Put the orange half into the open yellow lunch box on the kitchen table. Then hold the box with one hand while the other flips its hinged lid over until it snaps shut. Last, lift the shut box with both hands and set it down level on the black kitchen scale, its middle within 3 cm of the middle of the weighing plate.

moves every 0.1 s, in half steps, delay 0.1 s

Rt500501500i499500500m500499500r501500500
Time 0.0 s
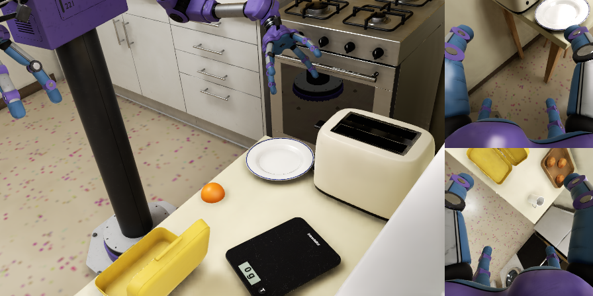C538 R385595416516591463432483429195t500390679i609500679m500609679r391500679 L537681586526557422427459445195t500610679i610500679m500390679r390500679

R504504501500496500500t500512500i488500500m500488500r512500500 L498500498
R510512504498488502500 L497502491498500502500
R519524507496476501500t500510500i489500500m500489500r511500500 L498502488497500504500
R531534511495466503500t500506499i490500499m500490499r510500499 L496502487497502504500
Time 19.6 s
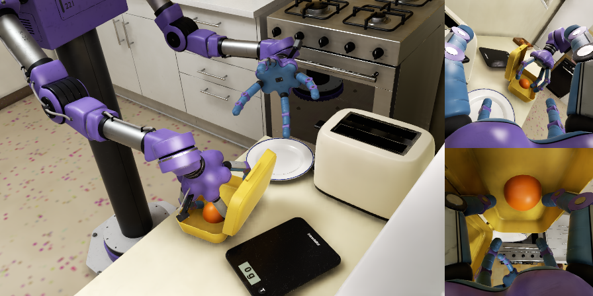C538 R473696464527585545468464588117t500432679i569499679m500569679r431500679 L513660507479508402473404498195t500610679i610500679m500390679r390500679

Rt500485501i522515497
Rt500498501i506508500m500495500r505500500
Rt500503500i498503500
Rt500505500i496501500m500495500r505500500
Rt500505500i495500500m500495500r505500500
Rt500505500i495500500m500495500r505500500
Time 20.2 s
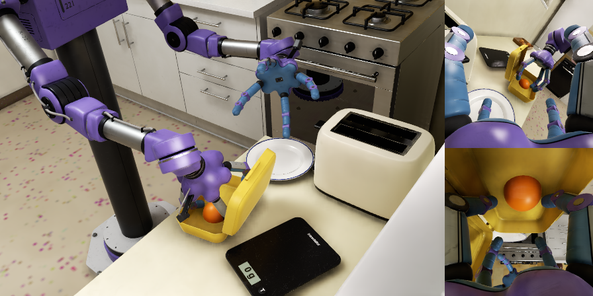C538 R473697465526585546468463587108t500437679i565500679m500564679r436500679 L513660507479508402473404498195t500610679i610500679m500390679r390500679

Ri495500500
Rt500503499i496500499m500496499r504500499
Rt500506499i491500499m500491499r509500499
Rt500501500i499500500m500499500r501500500
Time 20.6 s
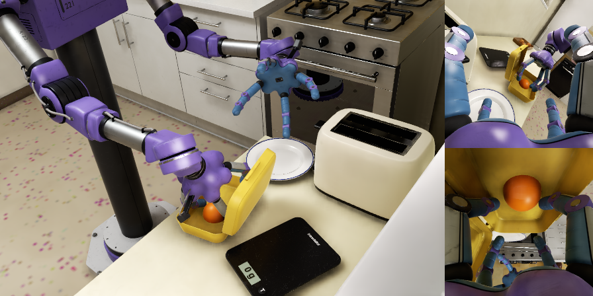C538 R473697465526585546468463587099t500441678i560500679m500560678r440500678 L513660507479508402473404498195t500610679i610500679m500390679r390500679

Rt500499501
Rm500504501r496500501
hold
Rt500499500
hold
R500492500t500489500i511500500m500512500r489500500 L500500498
R500480500t500477500i523500500m500523500r477500500 L501498494
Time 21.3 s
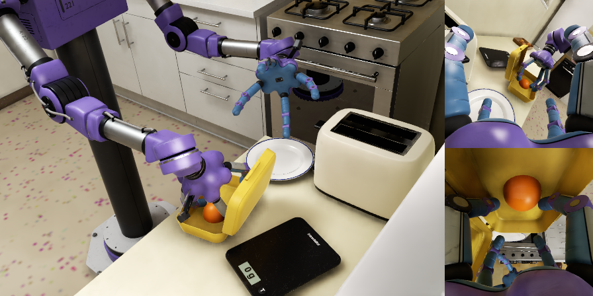C538 R473697465526585546468463587100t500440679i560500679m500560679r440500679 L513660507479508402473404498195t500610679i610500679m500390679r390500679

R500460500500502500500t500468500i533500500m500533500r466500500 L499494492
R498440500502504498500t500463499i539500499m500538499r462500499 L500492490
R490440500509514495500t500466498i541502497m500530499r470500499 L502490486498498500500
R479464503520528491500t500469496i542505493r482500499 L503488480
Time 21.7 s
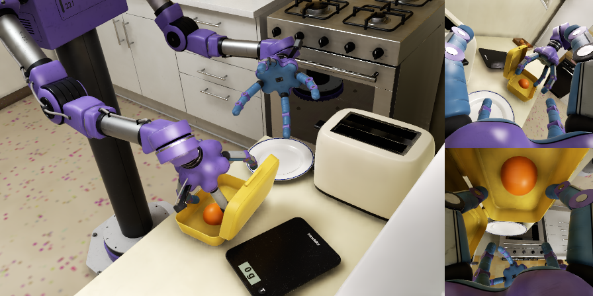C538 R473687465528584546470462588168t500411681i586492681m500598680r402500680 L513659505479508402473404498195t500610679i610500679m500390679r390500679

R469488505530538490500i537507489 L502486474
R473496506533542493500i509504497 L501484468498498500500
R477498503537542496500t500495498i492502503 L504482464
R482496501539542496500i487501505 L504476460498498500500
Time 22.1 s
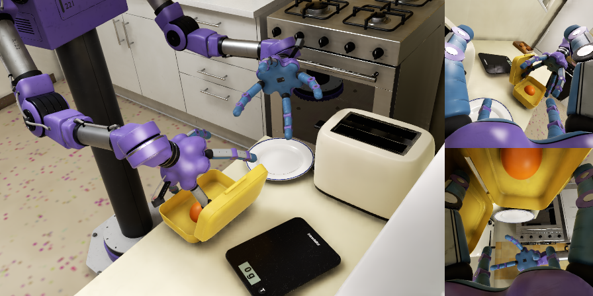C538 R469681466549572550493447584195t500384676i620500675m500610679r390500679 L514655498481506402473404499195t500610679i610500679m500390679r390500679

R482490497541540494500t500502500i489500504 L505472456498498498500
R484488498541540494500t500504502i493499503 L503470452498496498500
R486484498541540496500t500507503i494498502 L503470452
R488478498543538497500t500506503i495498502 L501468452498498500500
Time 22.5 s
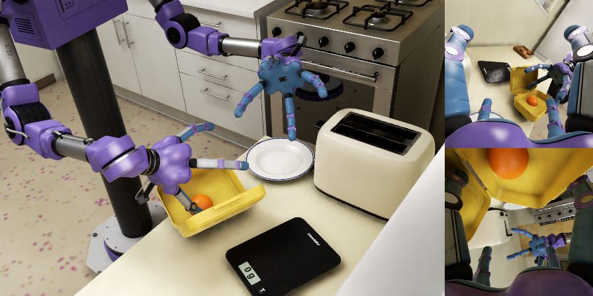C538 R466677465565557550513427567195t500385677i610501679m500609679r390500679 L515649489482505402472404500195t500610679i610500679m500390679r390500679

R486474498543536495500t500506502 L503464454498498500500
R486472498541536494500i501500499 L501466454498496500500
R484476500541534496500t500502501i502500499 L501466452
R484478500543532497500t500499500i503500499 L503468452500496500500
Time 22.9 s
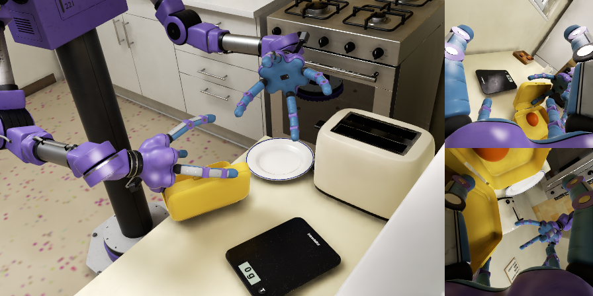C538 R465671465577543546524413543195t500392679i607500680m500609679r390500679 L515642480483504401472404501195t500610679i610500679m500390679r390500679

R480482497543532497500t500499500 L506472448500494498500
R478486499543530497500 L504480448502492498500
R478494497541530498500 L506492448504492499500
R479502495541530498500 L506506450506490499500
